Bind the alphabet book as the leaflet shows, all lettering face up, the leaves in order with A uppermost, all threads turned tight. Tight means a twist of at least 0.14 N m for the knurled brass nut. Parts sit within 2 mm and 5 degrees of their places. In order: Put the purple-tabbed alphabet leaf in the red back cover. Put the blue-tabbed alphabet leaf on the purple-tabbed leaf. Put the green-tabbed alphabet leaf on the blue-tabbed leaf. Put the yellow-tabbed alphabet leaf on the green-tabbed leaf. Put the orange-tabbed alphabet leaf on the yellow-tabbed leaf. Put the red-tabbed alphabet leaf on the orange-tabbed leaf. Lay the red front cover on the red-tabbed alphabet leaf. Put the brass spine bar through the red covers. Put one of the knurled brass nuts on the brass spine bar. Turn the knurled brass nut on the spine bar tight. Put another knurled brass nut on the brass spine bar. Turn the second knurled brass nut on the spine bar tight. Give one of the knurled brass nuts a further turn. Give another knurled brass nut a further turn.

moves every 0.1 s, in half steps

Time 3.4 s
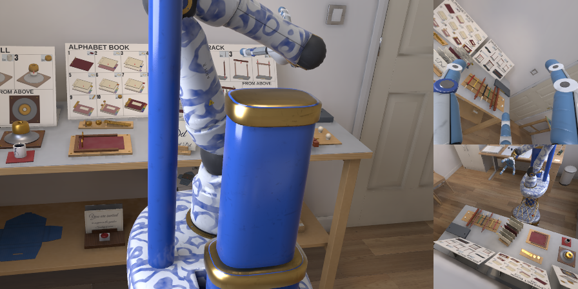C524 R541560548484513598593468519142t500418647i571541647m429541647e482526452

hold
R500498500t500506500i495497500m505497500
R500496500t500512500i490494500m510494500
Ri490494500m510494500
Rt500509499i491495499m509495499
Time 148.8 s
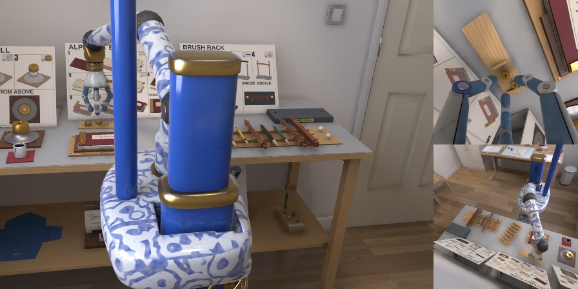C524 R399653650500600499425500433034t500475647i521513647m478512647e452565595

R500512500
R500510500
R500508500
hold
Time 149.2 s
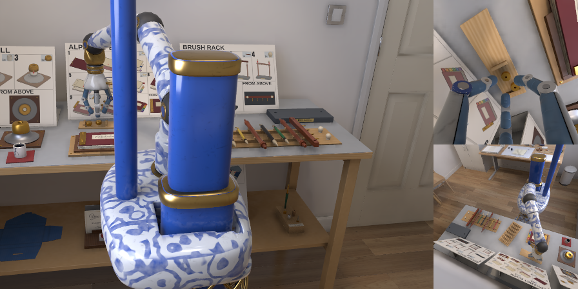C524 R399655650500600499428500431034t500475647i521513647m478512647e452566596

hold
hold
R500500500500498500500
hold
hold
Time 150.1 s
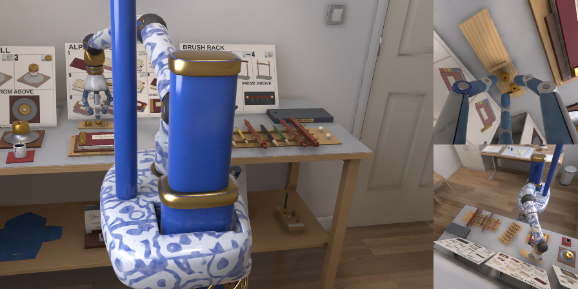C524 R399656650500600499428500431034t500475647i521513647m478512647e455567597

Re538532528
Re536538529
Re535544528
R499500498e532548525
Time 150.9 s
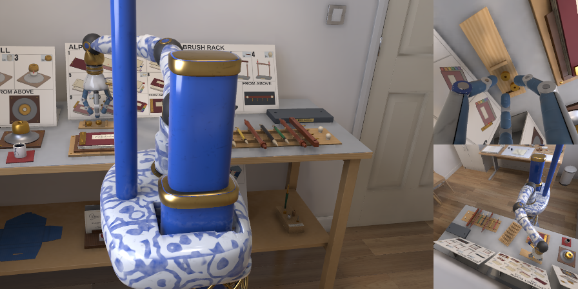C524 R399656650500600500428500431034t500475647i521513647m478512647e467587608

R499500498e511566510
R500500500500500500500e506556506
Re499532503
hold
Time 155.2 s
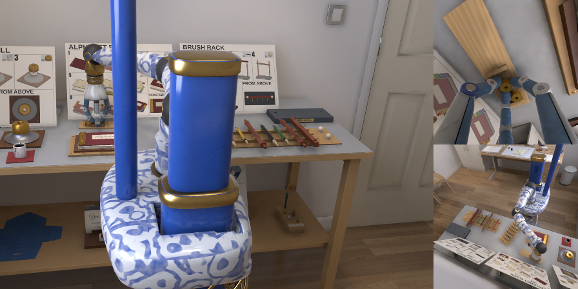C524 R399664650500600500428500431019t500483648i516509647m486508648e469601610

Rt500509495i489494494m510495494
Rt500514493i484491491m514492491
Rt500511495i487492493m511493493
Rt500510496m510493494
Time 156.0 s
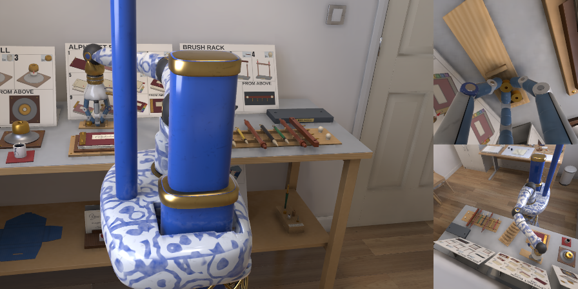C524 R398664650500600500428500431016t500484647i515509647m487508646e469601610

R500464500500480500500e502492499
R500458500500460500500
R500452496500446500500i486493493m511493494
R499448491499436498500t500512495i485492492m512492493
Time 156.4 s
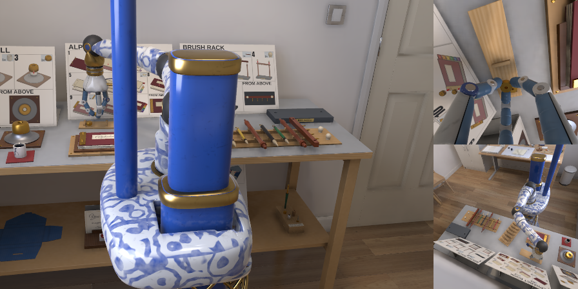C524 R398655650499600500448500415016t500484647i515509647m487508646e469597610

R499448475501426497500t500513494i483491491m514491492e508474498
R495454456499420498500t500514493i483490490m515490491e513484499
R496468442499416498500e517490501
R494482436499414498500e522492501
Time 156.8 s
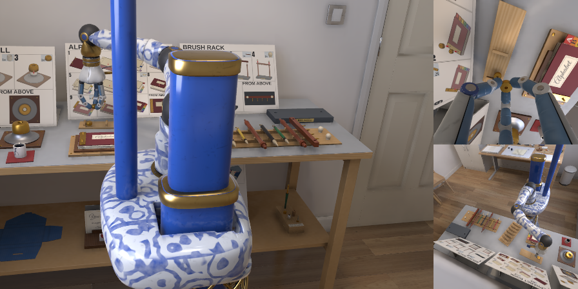C524 R397646642500600501503501400016t500484647i514509646m487508646e471593610

R496492430499412498500e520500502
R495498426497412499500e515504502
R494500424497414499500e508504502
R492502425499418498500e501506502
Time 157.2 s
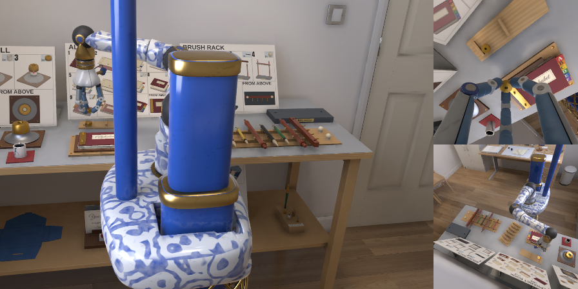C524 R396645626499600501563501422016t500484647i514509646m487508646e475593610

R493504434499424498500e498508501
R494508443497430499500e498510501
R496510454497440499500e498512501
R497514464499450498500
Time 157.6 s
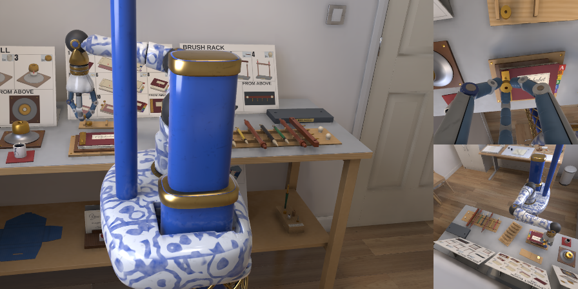C524 R395646614499600501593501464016t500484647i514509646m487508646e475595611

R499518479499470498500
R500516493
R499512498
R500506500
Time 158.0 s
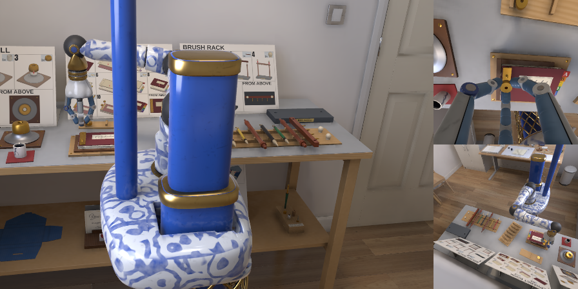C524 R394649611500600500597500477016t500484647i514509646m487508646e475596611

hold
hold
hold
R502510499
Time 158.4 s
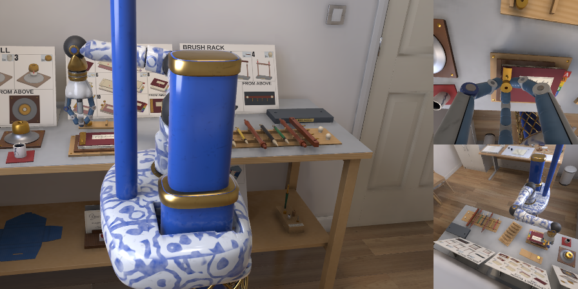C524 R394650611500600500597500477016t500484647i514509646m487508646e475596611

R506520499
R504520500
R503516501
R501516502
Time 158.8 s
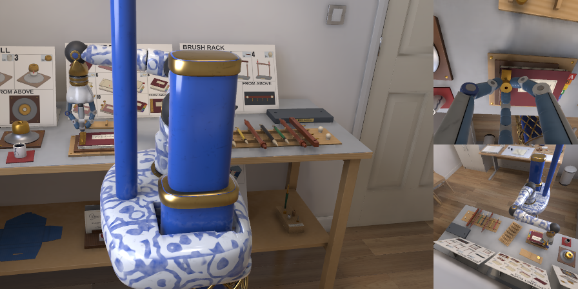C524 R395654611500600500597500477016t500484647i514509646m487508646e476598611

R500514500e503512501
R500512500e503514501
R500510500
R500508500
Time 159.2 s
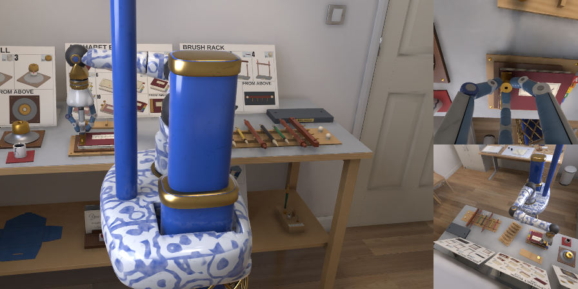C524 R395657611500600500597500477016t500484647i514509646m487508646e476600611

R500506500500508500500
R500502500501546502500e500500500
R500502500501586502500e500500500
R500502500499606503500e500500500
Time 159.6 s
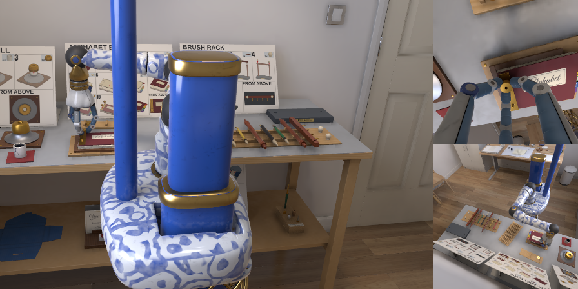C524 R395657611500600500579501439016t500485647i515509646m487508646e476600611

R500502500499610503500e500500500
R500502500501612502500e500500500
R500502500500612500500
R500502500498612501500e500500500
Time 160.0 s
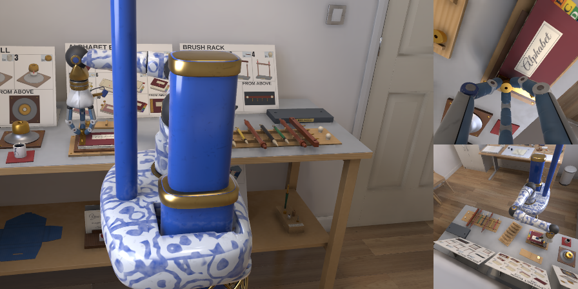C524 R395657611500600501509501400016t500484647i515508646m487508646e476600611

R500502500499610503500
R500502500501610502500e500500500
R500502500500612500500e500504500
R500502500498612501500
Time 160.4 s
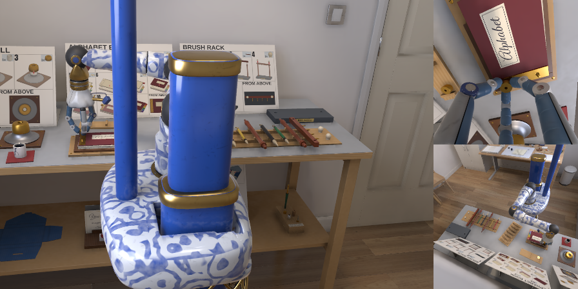C524 R395657612500600500433500425016t500484647i515508646m487508646e476600611

R500502500499610503500e500498500
R500502500501610502500e500500500
R500502500499610503500e503502501
R500502500499610503500
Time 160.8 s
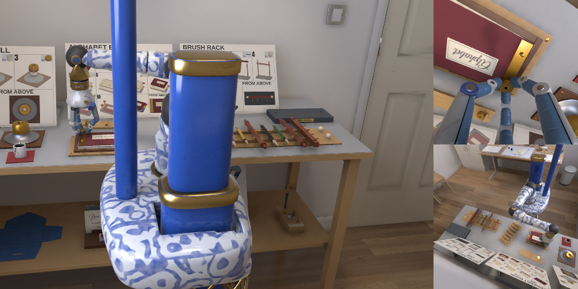C524 R395657612500600501401500487016t500484647i515508646m487508646e476599611

R500502500499610503500e500500500
R499502498500610500500
R499502498498610501500e500502500
R500502500499612503500
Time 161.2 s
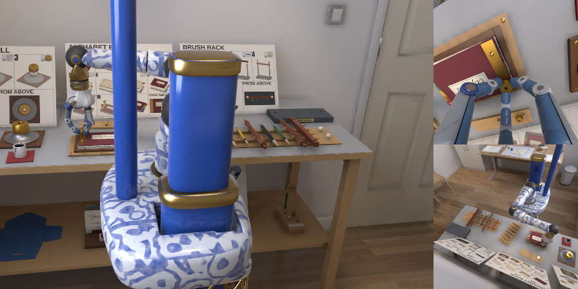C524 R395658611500600500430500571016t500484647i514508646m487508646e476598611

R500502500501612502500e500500500
R500502500501610502500
R500502500501610502500e500500500
R500502500501610502500
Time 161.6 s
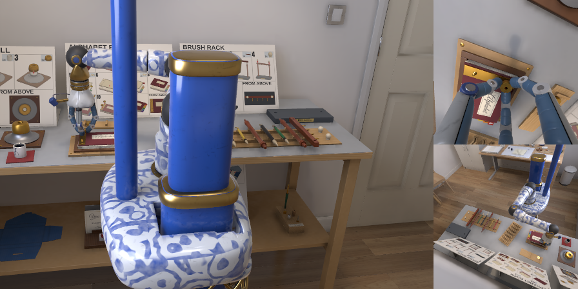C524 R395658611500600500494500600016t500484647i514508646m487508646e476597611

R499502498501610502500e500498500
R499502498501612502500
R500502500499612503500e500498500
R500502500501610502500
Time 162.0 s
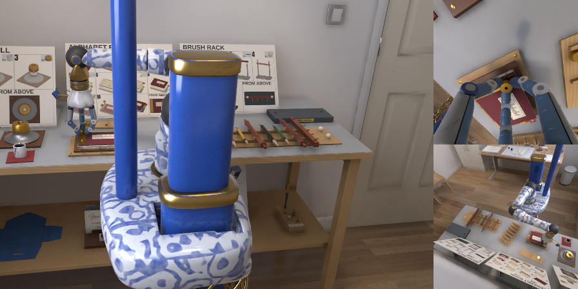C524 R395658611500600500576500565016t500484646i514508646m487508646e476596611

R500502500501602502500t501510495i487493493m511492493e500500500
R500502500500564500500t500503498i495498498m504497498
R500502500500524500500t500499500i500501500m499500500
R500498500t500499500i501501500m499501500
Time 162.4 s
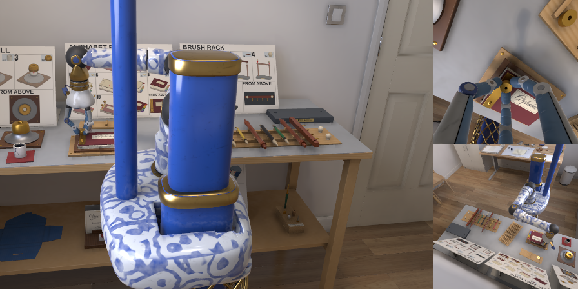C524 R395658611500600500595500531018t500483646i515509646m486508646e476596611

R500494500500492500500t500498500i501501500m498501500
R500494500500454500500t500498500i502501500m498501500
R500496500500412500500t500496500i504502500m496502500e503504501
R500498500499392498500t500496500m496502500e503508501
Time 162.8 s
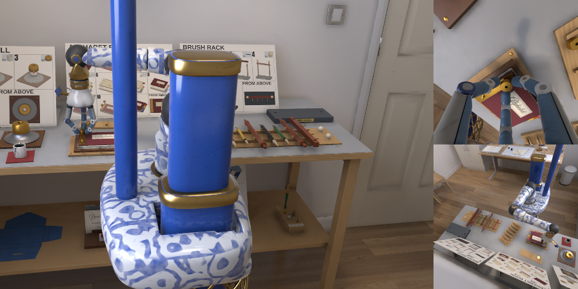C524 R395657611499600500573500568025t500480647i518511647m483510646e476595611

R501500502499390498500i502501500e503510501
R501500502501390497500
R500500500501390497500e500504500
R500500500499390498500e498512501
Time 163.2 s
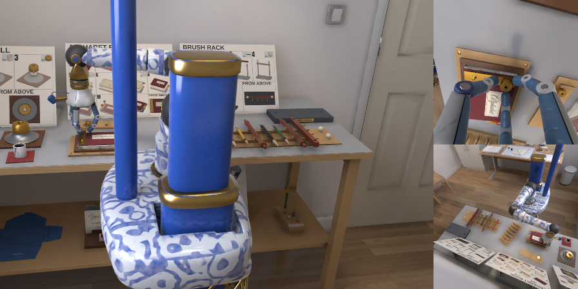C524 R395657611500600500501500600029t500477647i520511647m481511646e476596611

R500500500499390498500
R500498500499390498500e500502500
R500498500499388498500e500506500
R498500501499388498500e500506500
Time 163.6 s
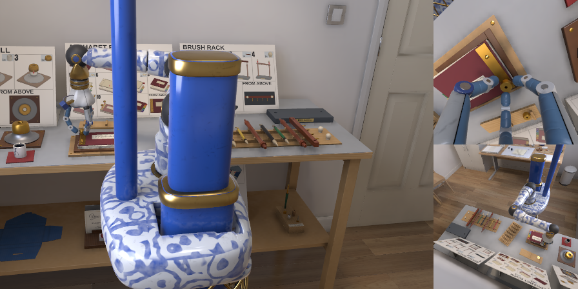C524 R395657611500600500434500576029t500477647i520511647m481511646e476598611

R498500501500390500500e496506500
R500500500500390500500
R500500500501390497500e500502500
R500500500501390497500e493508500
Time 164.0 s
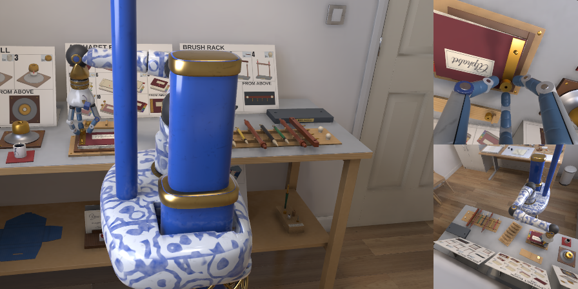C524 R395657611500600500400500494029t500477647i520511647m481511646e476598611

R497500499501390497500
R500500500499390498500e500502500
R500498500499390498500e503506501
R500500500499390498500e500504500
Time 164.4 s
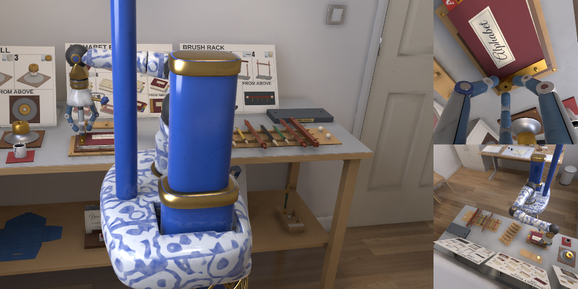C524 R395657612500600500429500430029t500477647i520511647m481511646e476600611

R499500498502390499500e500504500
R499500498502390499500
R502498499499390498500e500500500
R502500499499388498500e503506501
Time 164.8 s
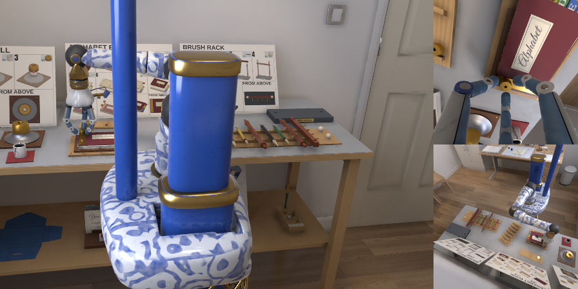C524 R395657611500600500513500401029t500477647i520511647m481511646e476600611

R500500500499390498500e500504500
R500498500502390499500e500500500
R499500498502390499500t500503500i497499500m502499500e500502500
R502498499499390498500t500505500i495497500m504498500e500504500
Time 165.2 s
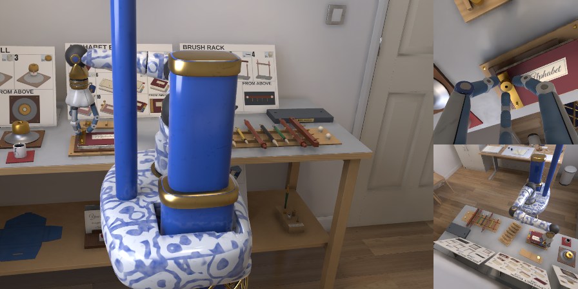C524 R395657611500600500581500441027t500479647i519511647m481511646e476600611

R502500499499396498500t500505500
R500500500500434500500t500505500i495497500m504497500
Rt500505500i500499500m504497500
Rt500501500m504497500
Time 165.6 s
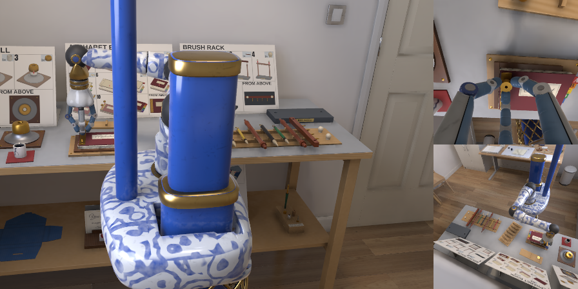C524 R395657611500600500597501477019t500483647i516510647m486508647e476600611

R500500500500500500500t500502499i497498498m501499499
Rt500506497i490494495m507496496
Rt500510495i485492493m511494493
R500500500500508500500t500510495
R500498500500546500500i488492494m511494494e500504500
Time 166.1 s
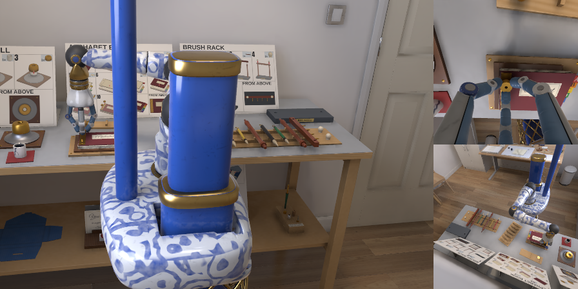C524 R395657611500600500596500471016t500484646i515509647m486508646e476600611

R500498500501586502500
R500498500501606502500t500510496i487492493m511493494e500500500
R500498500499610503500t500511495i485492492m513492493
R500500500499612503500t500512494i483491491m514491492e500500500
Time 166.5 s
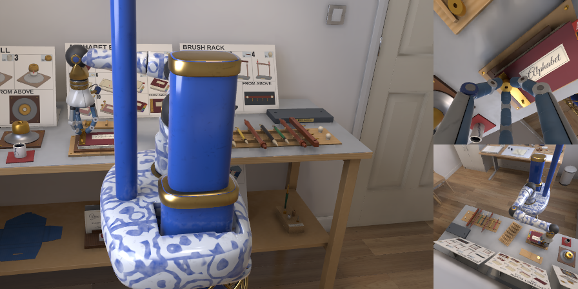C524 R395657611499600500549501413016t500485646i515508647m487508646e476600611

R501498502500612500500t500513494i482491490m515490491e500502500
R500498500500610500500
R500500500501610502500e500498500
R502500499501610502500
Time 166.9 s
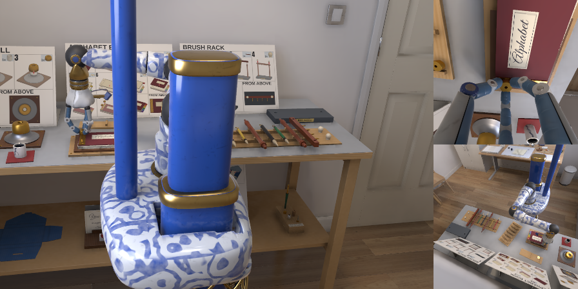C524 R395657611500600501469500405016t500485646i514509646m486508646e476600611

R502498499499610503500e500500500
R502498499499610503500
R502500499499612503500e503500501
R502500499500612500500e500500500
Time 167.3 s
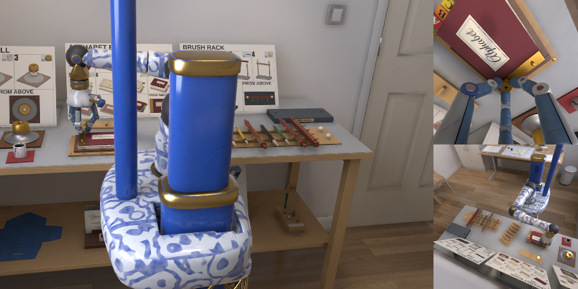C524 R395657611499600500414500449016t500485646i514509646m486508646e476599611

R500500500500610500500e500502500
R500498500501610502500
R500500500499610503500e500496500
R502500499499610503500e500500500
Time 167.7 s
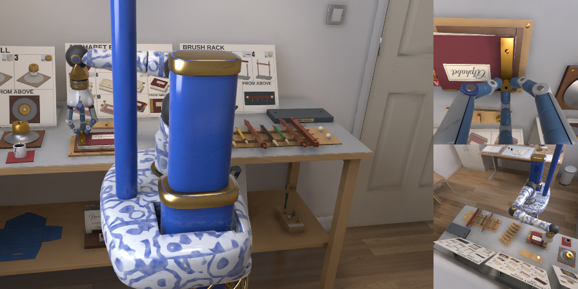C524 R395657611500600500407500537016t500485646i514509646m486508646e476599611

R502500499501610502500
R502500499501610502500e500496500
R500498500501610502500
R500500500499612503500e500498500
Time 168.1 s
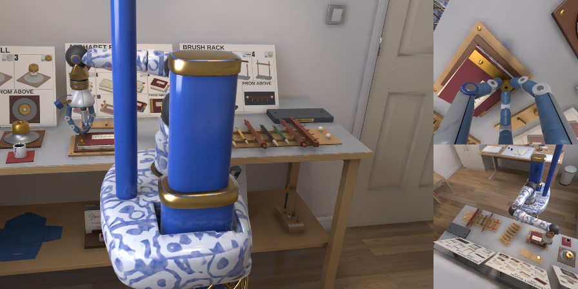C524 R395657611500600500454500589016t500485646i514509646m486508646e476597611

R500500500499612503500e500500500
R502500499501610502500e500500500
R502500499501610502500
R500500500501610502500e500496500
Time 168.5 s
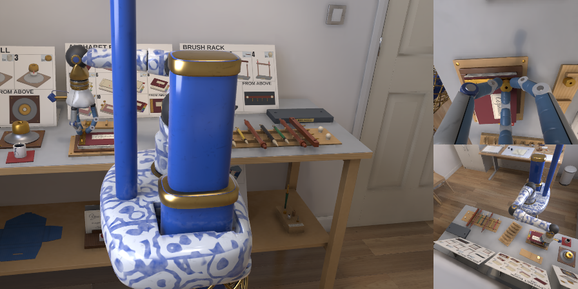C524 R395657611500600500543500590016t500485646i514509646m486508646e476597611

R500500500501610502500
R499500498501610502500e497496499
R500500500501604502500t500510495i488492493m512493493
R500500500498566501500t500503498i496497498m504498498
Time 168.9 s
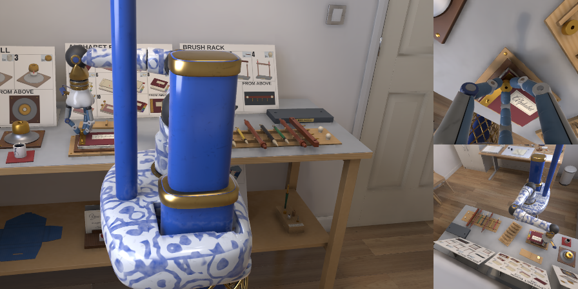C524 R395657611500600500593500536016t500485646i514509646m486508646e476596611

Rt500499500i500501500m499500500
R500498500t500499500i500501500m499500500
R500496500500492500500t500498500i501501500m498501500e503504501
R502496499500454500500t500498500i501501500m498501500e498508501
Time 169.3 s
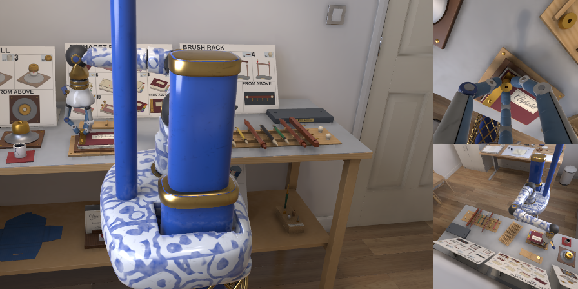C524 R395657611500600500593500538021t500482647i516510647m485509646e476595611

R502498499502414499500t500495500i504502500m496502500
R500500500502394499500e503506501
R500500500499390498500
R500500500499390498500i501500500e503510501
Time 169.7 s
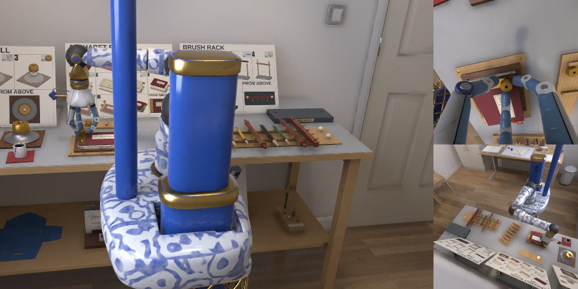C524 R395657611500600500540500592029t500478647i520512647m481511646e476596611

R500500500499390498500
R500500500499388498500e503508501
R500498500501388497500e503508501
R501500502501390497500
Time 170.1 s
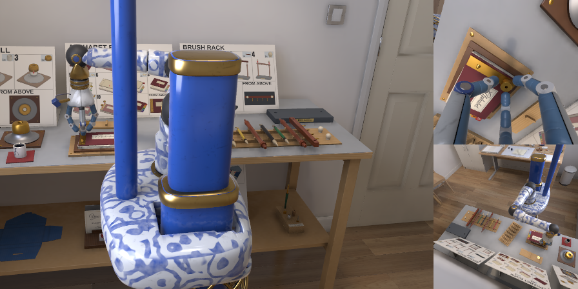C524 R395657611500600500460500592029t500478647i520511647m481511646e476598611

R500500500499390498500e500504500
R500500500499390498500e500506500
R501500502499390498500e503508501
R500498500501390497500
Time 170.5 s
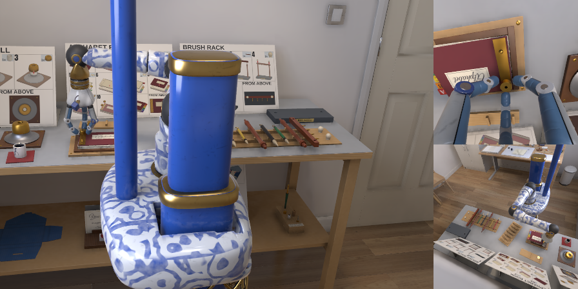C524 R396657611500600500410500543029t500478647i520511647m481511646e476599611

R500500500501390497500e500504500
R500500500499390498500
R498500501499390498500e500506500
R498498501500388500500e500506500
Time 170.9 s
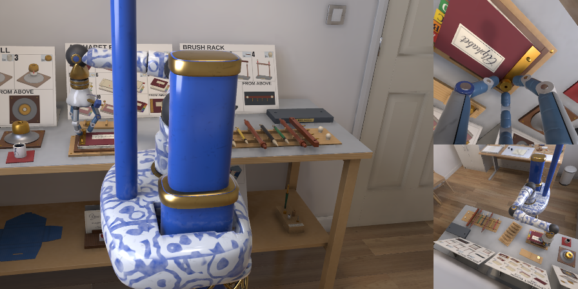C524 R395657611500600500411500454029t500478647i520511647m481511646e476599611

R499500498499390498500
R500498500501390497500e500502500
R500500500502390499500
R500500500500390500500e503506501
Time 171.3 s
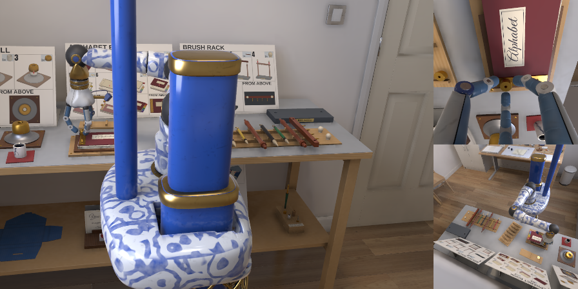C524 R395657611500600500472500404029t500478647i520511647m481511646e476600611

R499500498499390498500
R499500498501388497500e500504500
R500498500501390497500e500506500
R500498500499390498500
